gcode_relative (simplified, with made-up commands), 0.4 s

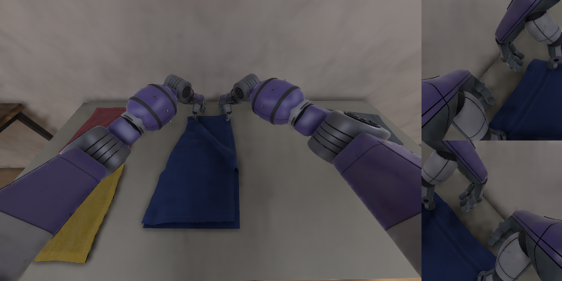R 692 -65 812, 0 0 -100, 93 37 0, 48, tips 15 16 124, 21 78 125, 4 79 126, -13 79 122. L 691 56 813, 0 0 -100, -93 37 0, 48, tips 15 -16 124, 21 -78 125, 4 -79 125, -12 -79 122. Base. Head 0 52. Camera 174 0 1264, 62 0 -78, 0 -100 0

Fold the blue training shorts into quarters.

T1 G91 G1 X-0.3 Y0.4 Z-15.9 A0.0 B0.0 C0.0 S48.2
T2 G91 G1 X0.1 Y-0.2 Z-15.4 A0.0 B0.0 C0.0 S48.0
